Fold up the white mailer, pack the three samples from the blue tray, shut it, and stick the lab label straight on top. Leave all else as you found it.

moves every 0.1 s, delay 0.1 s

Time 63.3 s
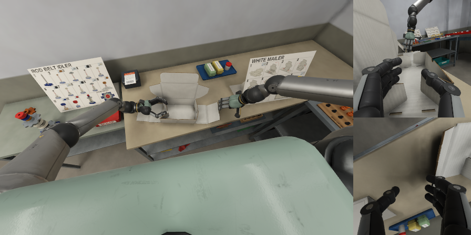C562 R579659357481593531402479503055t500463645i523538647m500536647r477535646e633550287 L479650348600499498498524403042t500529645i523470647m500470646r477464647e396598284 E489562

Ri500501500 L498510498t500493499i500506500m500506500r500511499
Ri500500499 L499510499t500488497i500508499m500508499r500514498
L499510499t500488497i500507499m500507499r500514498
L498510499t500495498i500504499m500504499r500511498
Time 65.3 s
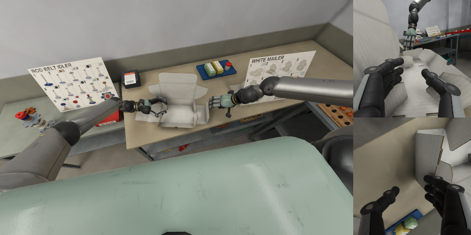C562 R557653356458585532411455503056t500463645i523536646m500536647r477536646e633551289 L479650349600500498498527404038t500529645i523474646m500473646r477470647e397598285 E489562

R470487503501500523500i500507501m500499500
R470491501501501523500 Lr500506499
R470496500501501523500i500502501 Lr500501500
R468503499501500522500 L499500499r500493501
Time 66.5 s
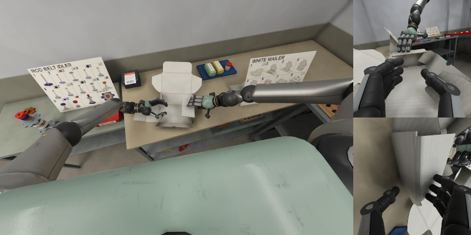C562 R529656356445577533420441503065t500463645i523552647m500545647r477538646e625557301 L479653348600500498498522402037t500528645i523474646m500473646r477472647e398599285 E489562

R497514491499499472500i500476497m500488499
R498511493498499473500i500480498m500491499e454492545
R498509495496498475500m500497500e446491544
R500507497491498477500m500502500
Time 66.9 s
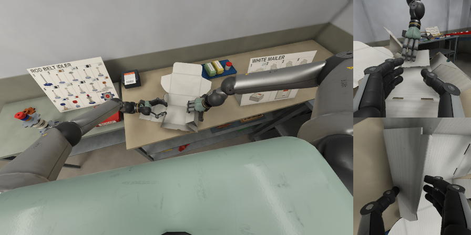C562 R528661352476592529404473503051t500462645i523531645m500531646r477536647e611555316 L479653348600500498498522402037t500528645i523474646m500473646r477473647e398598285 E489562

R501505498489498480500i500492500m500504501
R502503499493499488500t500502500i500494500
Ri500496500
Rt500503499i500498501m500501500
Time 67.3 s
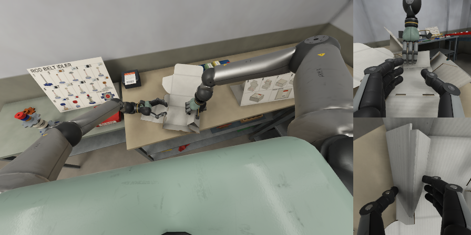C562 R528662351495598518400494504056t500461645i523528645m500534647r477536647e594552328 L479653348600500498498521402037t500528645i523474646m500473646r477473647e399599284 E489562

R505501499500499498500t500504499i500499501m500501500
Ri500500501
R502502499i500501501
Rt500503500i500501501
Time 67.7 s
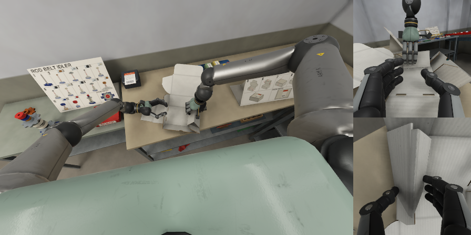C562 R528663351496598517400495503055t500462645i523531646m500535647r477536647e592552328 L479653348600500498498522402037t500528645i523474646m500473646r477473647e398599285 E489562

Ri500501501
Rt500503500i500501501 L500496498t500503500i500497500m500497500r500497500
Rt500503500i500501501 L500483493t500506500i500494500m500494500r500494500
Rt500503500i500501500 L499472490502500502500i500494500
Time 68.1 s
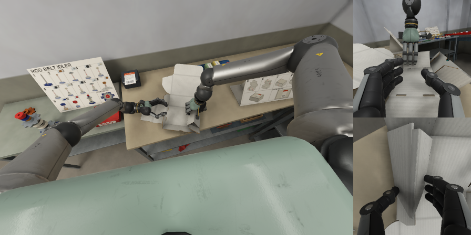C562 R528663351496598517400496503055t500463645i523534647m500535647r477536647e592552328 L479652347600500498498521402040t500529645i523472646m500472646r477472647e398598284 E489562

Ri500501500 L499473491507500506500m500496500
L501480494512501511500
L504488498517503518500
L506493500521504522500
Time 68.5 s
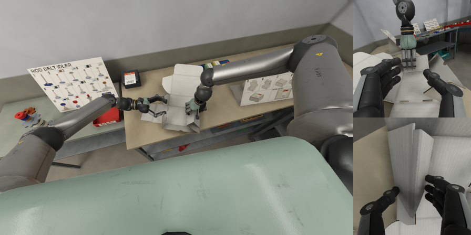C562 R528663352497598517400496503054t500463645i523536647m500535647r477536647e592552329 L480642344598518497490537408049t500534645i523467646m500467646r477467647e385592279 E489562

Rt500502500 L506496501522506523500
Ri500499499 L506497501522508524500
L506497502521511525500
L506498501520512524500
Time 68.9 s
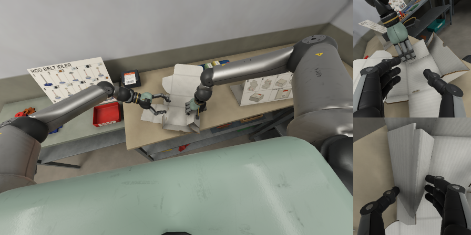C562 R528663351497598517400496503054t500463645i523537647m500535647r477536647e592552329 L482642345585552498463557426049t500534645i523467646m500467646r477467647e382580284 E489562

Ri500498500 L507497501519514524500
Rt500501500 L507497501517516524500
L507498501515517524500
Ri500497500 L508498501514518524500
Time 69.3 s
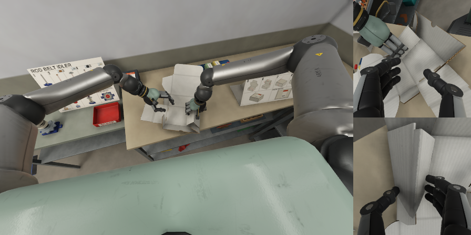C562 R528663351497598517400496503054t500463645i523537646m500535647r477536647e592552329 L483642346564577498433555451049t500534645i523467646m500467646r477467647e386571292 E489562

L508498501512519524500
L507498500511520525500
Ri500496500 L508499500509521525500
L508501501507521524500
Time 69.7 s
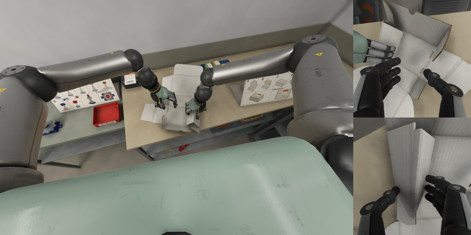C562 R528663351497598517400496503054t500463645i523537646m500535647r477536647e592552329 L486642347532595499406531484049t500534645i523467646m500467646r477467647e401558305 E489562

L508506501504520522500e562471521
Rt500500501 L508515500502516518500e558480515
Ri500496500 L508529499502510511500e542504507
L507540498501505505500e529521503
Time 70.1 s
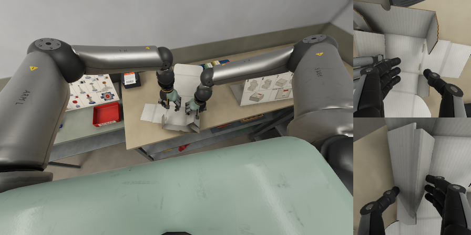C562 R527663351496598517400496503054t500463645i523537647m500535647r477536647e591552329 L489646347503600499401503511049t500534645i523467646m500467646r477467647e425547314 E489562

Ri500495500 L505543497
Rt500501500 L504538498
L502532498
L500525499
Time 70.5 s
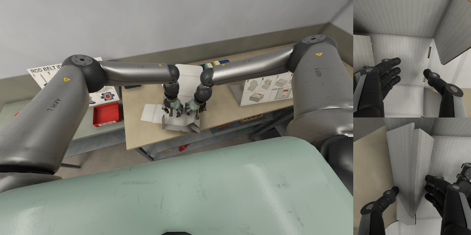C562 R528663351496598517400496503055t500462646i523536647m500535647r477536647e591552328 L491666347500600499401500514049t500534645i523467646m500467646r477467647e436559314 E489562

L499514499
Rt500502499
Li500499501
Lt500500501
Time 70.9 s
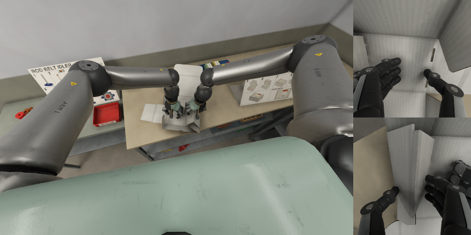C562 R528663352496598517400496503055t500462645i523536647m500535647r477536647e591553329 L491668348500600500401500514049t500535644i523468646m500468646r477468646e436561314 E489562

R504499499501501501500t500500499i500498499m500502500r500502500 Lm500499501r500499501
R514497496504506507500t500495500i500502500m500506500r500505500 Lr500498501
R524495494507509514500t500491500i500506500m500509500r500509500
R525493494507507519500t500488500i500509500m500511500r500511500 Lt500501501i500499501m500499501
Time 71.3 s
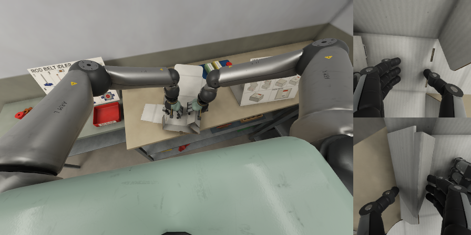C562 R531662351490597522401488508061t500461645i523542647m500540647r477539647e598553326 L492668347500600500401500514049t500534645i523467646m500467646r477467647e437560314 E489562

R520492495505504521500t500489500i500508499m500511499r500510500
R515491497504502522500t500492500i500505500m500508499
R511489498504501523500 Lt500501501i500498501
R509485499503500523500m500500501 Lm500498501
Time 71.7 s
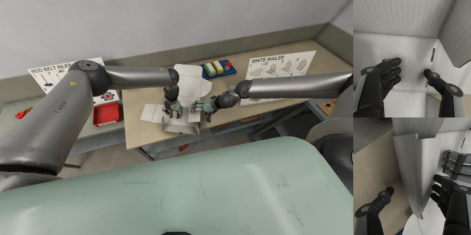C562 R538658349458586530413453512086t500449645i523554646m500553646r477549647e625556300 L491668348500600500401500514049t500535645i523468646m500468647r477468647e436560315 E489562

R509480499503500521500i500498500m500498500r500501500 Lm500497501
R512476498503500517500 Li500497501r500497501
R514472497502499510500i500497500
R515468497501500501500
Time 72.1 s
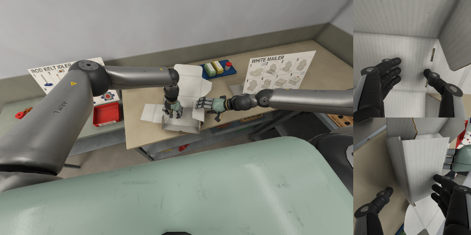C562 R543648348439572533427433510085t500448645i523552646m500551646r477550647e634554284 L491668348500600500401500514049t500534645i523468647m500468647r477468647e436560315 E489562

R513465497499500494500
R510462497498500488500 Li500497501r500496500
R507460497498500483500 L498508500500499500500
R506461497498500481500 L497508503500497500500t500502501m500497501
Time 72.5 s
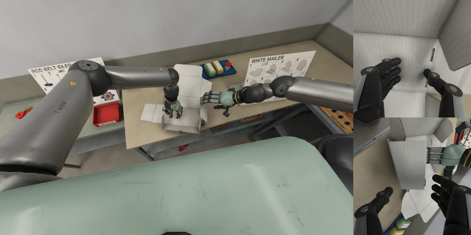C562 R547634347447579532419442511085t500448645i523551646m500551646r477550647e637551278 L491668348500600500401500514049t500534645i523468647m500468647r477467647e436560315 E489562

R506464498498500483500 L495508506500495500500m500497500
R504478499498500489500 L493508509501494500500r500499500
L492507509501494500500t500503500
L491507509501494501500r500501500
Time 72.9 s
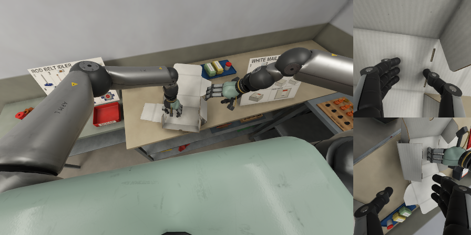C562 R550622346464588530410459512085t500448645i523551646m500551646r477550647e635547283 L490668351501600499400501506050t500532645i523466647m500465647r477464647e436561315 E489562

L491507507500495501500t500505500
L493507504t500506501m500500501r500502501
L494507501501498501500m500501501
Lt500507501r500502500
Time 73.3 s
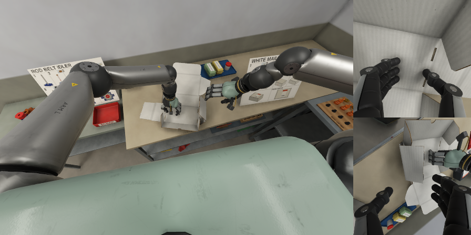C562 R550623346464588530410459512085t500448645i523551646m500551646r477550647e635547284 L489668353501600499400501503050t500532644i523466647m500465647r477465647e436562314 E489562

Lm500502500r500503500
Lt500508501
hold
Lt500509501m500502500r500502500
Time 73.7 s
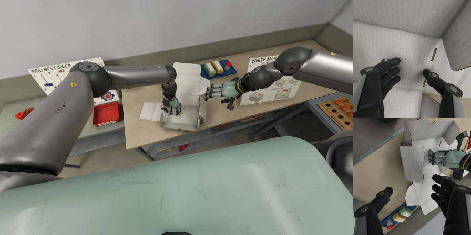C562 R550623346464588530410459512085t500448645i523551646m500551646r477550647e635547284 L488668353501600500400501502050t500533644i523467647m500465647r477466647e435562314 E489562

Li500499500m500503500
R497499500 Lt500509502
hold
Lm500503500r500502500
hold
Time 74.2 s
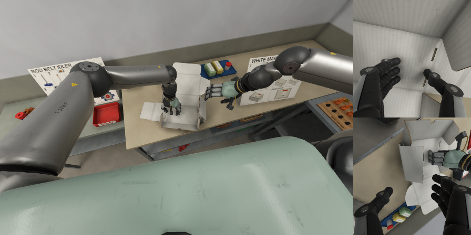C562 R549622346464588530410459512085t500448645i523551646m500551646r477550647e634547284 L489668353500600500400500502051t500534645i523467646m500466647r477467647e436561314 E489562

Li500499501m500504500
Rr500501500 Lt500509501i500498501m500503500r500501500
R491499500497499496500t500496500i500503500m500504500r500504500 L490500499500500500500t500513501i500494501m500499500r500497500
R480499501493498490500t500492500i500507500m500507500r500508500e475485547 L485488498500502500500t500515501i500492501m500497501r500495500
R473498502491498486500t500489500i500510500m500510500r500510500e462477562 L484476497500504500500t500506500m500496500
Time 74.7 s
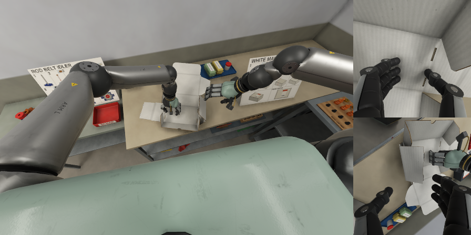C562 R548622346465590528409461513086t500447645i523551646m500551646r477551647e633546287 L487668353500600500400500502055t500539646i523464647m500467647r477467647e434561315 E489562

R473497501490498484500t500489500i500511500m500511500r500511500e454478562 L484470497500504500500t500497499i500499499m500496500
R474498499490498485500t500488500i500510500m500511500r500511500e448479556 L486468495500503499500t500494499i500501499
R474499499490498486500t500491500i500509500m500509500r500509499e443475549 L488469495500503499500i500502499
R475500501491498487500t500494500i500506500m500506500r500506500e442475541 L488473494499501497500t500497500i500501500
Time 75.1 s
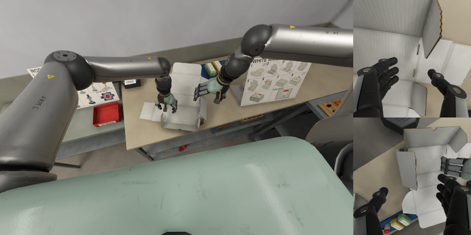C562 R536622346487599511402486514115t500433645i523565647m500566646r477566647e608533317 L481654351501600500400501508062t500542645i523461647m500462647r477463647e424551313 E489562

R475502503493498490500t500495500e445483532 L488476494499498492500
R474507505495498493500t500498500r500501500e455493524 L488482493498494486500
R473510506497498496500 L489486491496490480500
R474511507499498499500 L490488490494488476500
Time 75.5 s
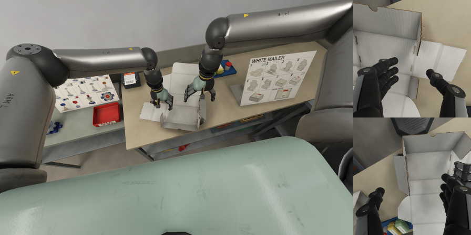C562 R527624348500600501401500512124t500428645i523570646m500570646r477570647e592529326 L477646349512599499401512505061t500540645i523462647m500462647r477462647e411549310 E489562

R475512507 L491489490492487475500
R477514506501498500500 L491490490491487475500
R479516504 L491490490490487474500
R481519501500499501500 L491491489488488474500
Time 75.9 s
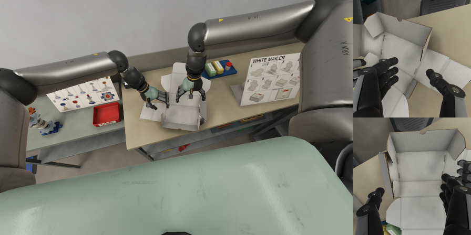C562 R515630351502600500400502509124t500428645i523570647m500570646r477570647e577533333 L474640345552585494416550480060t500540645i523462647m500462647r477462647e384560294 E489562

R484521498500499501500 L492491489488490474500
R488524495501498500500 L493492490487491475500
R489526493 L493492490485491475500
R490526492500499501500e487515504 L494492490485492475500
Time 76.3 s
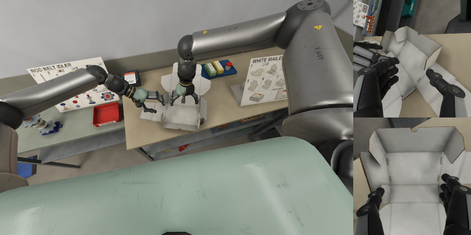C562 R508640351502600500400502506124t500428645i523570647m500570646r477570647e571540335 L471636340581558491444571456060t500540645i523462647m500462647r477462647e376571282 E489562

R491525492500499501500e488514503 L494493489485494476500
R493526493e487517502 L497496488486496478500
R496526494e491518502 L500500488490498483500
R501524497e495515501 L506504487496499491500
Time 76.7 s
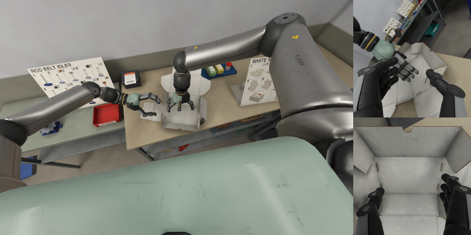C562 R505650348502600500400502506124t500428645i523570647m500570646r477570647e567544336 L469633337595529489471573439060t500540645i523462647m500462647r477462647e374579275 E489562

R506525499500502500500 L511510485501500497500
R510525500500503500500 L514513485505501501500
R511525500500503501500 L516515485507502504500
R513525500500503501500 L516516485508502505500
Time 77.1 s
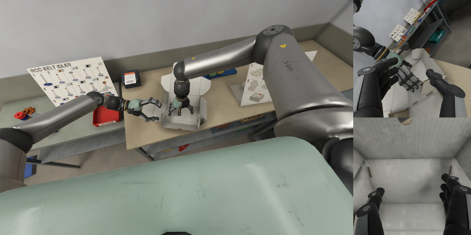C562 R507663348502600500400502508124t500428645i523570647m500570646r477570647e567553336 L473637330597522489476576439060t500540645i523462647m500462647r477462647e375584272 E489562

R512524500501503500500 L516516484508502505500
R509518500 L511512488506501504500
R507514500500501499500 L505505495
Rm500498501 L501502500500500501500
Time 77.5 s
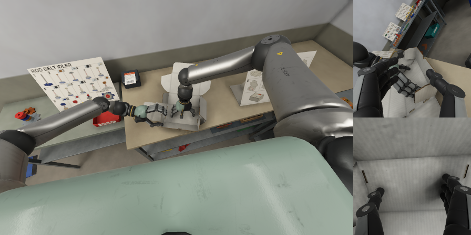C562 R510669349501600501401501511126t500428645i523572646m500571646r477571646e569556336 L478643326595529489470580448060t500540645i523462647m500462647r477462647e375586272 E489562

Ri500498501r500498501
hold
Ri500497501m500497501
hold
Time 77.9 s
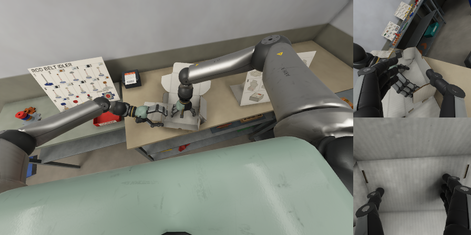C562 R510668350501600501401501511126t500428645i523571646m500571646r477571646e569556337 L478643326595530489469580448060t500540645i523462647m500462647r477462647e375586273 E489562

Rr500497501
Ri500497502
Ri500496502m500496502 L503499502
Rt500501501
R506514499500501499500
Rr500497502
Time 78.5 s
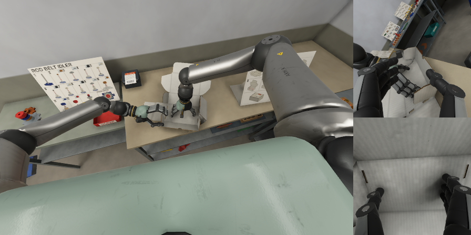C562 R510668350500600500401500511126t500428645i523571646m500571647r477571646e569556337 L479643326595530489469580448060t500540645i523462647m500462647r477462647e375586273 E489562

Ri500496502
Rt500502501i500496502m500496501r500497501 L501501501
L502503504
Rm500496501 L502505507
Ri500495501m500496501r500496501 L502505508
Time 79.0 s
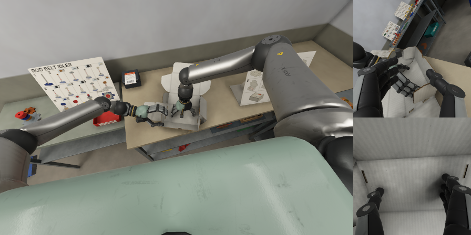C562 R510668350500600500401500511125t500427645i523571647m500570647r477570647e569556337 L479644327595529489469580448060t500540645i523462647m500462647r477462647e376586274 E489562

L503504509499500499500
Rt500503501 L502501515494499496500
L501497520489498493500
L501497523486497492500
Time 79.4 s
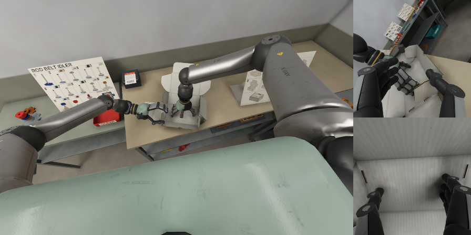C562 R510668350500600501401500511125t500427645i523570646m500570646r477570647e569556337 L479645333596524489473577442060t500539645i523462647m500462647r477462647e379588277 E489562

Ri500495502 L502499523486497492500
Rt500504502m500496502 L502500524486498493500
L502502524487498495500
L503505523488498497500
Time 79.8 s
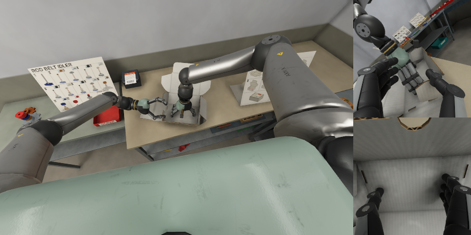C562 R510668350500600501401500511125t500427645i523571646m500570647r477570647e569556337 L479644342599511488484565426060t500539645i523462647m500462647r477462647e388591284 E489562

L504507522489499499500
Rt500504501 L505509522490499501500
L505508520491499502500
Rt500505501i500494502m500495501 L503505512
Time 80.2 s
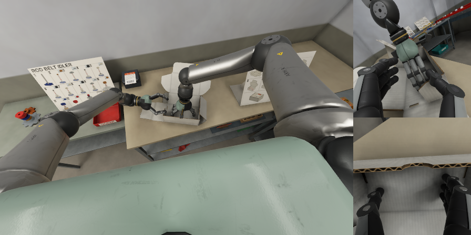C562 R510668350500600501401500511125t500428645i523571646m500571647r477570647e569556337 L480646352599508488486551415059t500539645i523462647m500462647r477462647e402591294 E489562

Rt500505502 Lt500502499
hold
hold
Rm500495502 Lt500503500
R506509500500503499500t500503502i500495502m500497502r500498501
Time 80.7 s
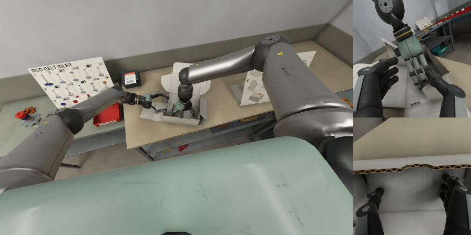C562 R510668350500600501401500511125t500427645i523571646m500570646r477570646e569556337 L481647353599508488486550414059t500538644i523462647m500462647r477462647e403590295 E489562

R503491501500509499500t500499502i500500502m500500502r500502501e498494501
R499472502500516499500t500494499i500505500m500506499r500507499
R496460499500522500500t500490496i500510496m500510496r500510496 Lt500503501
R499461492500527500500t500492495i500509495
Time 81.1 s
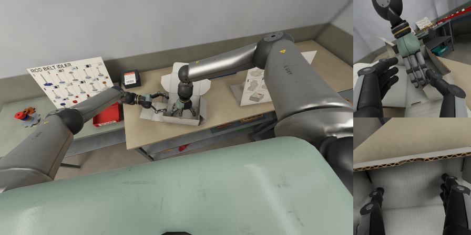C562 R510663349501600500403501523126t500426646i523572648m500572647r477573647e569553335 L480647353599508488486549414059t500539644i523462647m500462647r477462647e402590293 E489562

R502469488500530500500t500494496m500506497 Lt500503501
R502476486499532499500m500503498e507492498
R500485486498532499500r500501499e498489501 Lt500504500e504501502
R497492487497532498500e492491501
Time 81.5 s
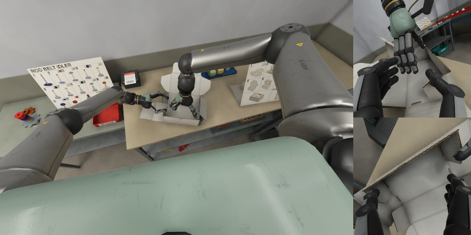C562 R510649345501600499422501562126t500419641i523580643m500580643r477580643e574548335 L480647353599508488486550414059t500539645i523462647m500462647r477462647e402590293 E489562

R495496487496532498500e493499502
R494499487497532498500e494506501
R495509489498526498500e493511501
R497520491498519499500 Lt500505500
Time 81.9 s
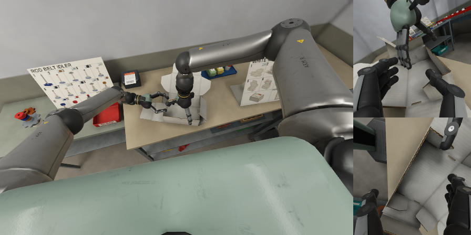C562 R508647340502600494461506592126t500417641i523581643m500581643r477581643e572547335 L481647353599508488486550414059t500539645i523462647m500462647r477462647e403590294 E489562

R498532495499510500500
R498540499500503500500
R498538500
R498531500
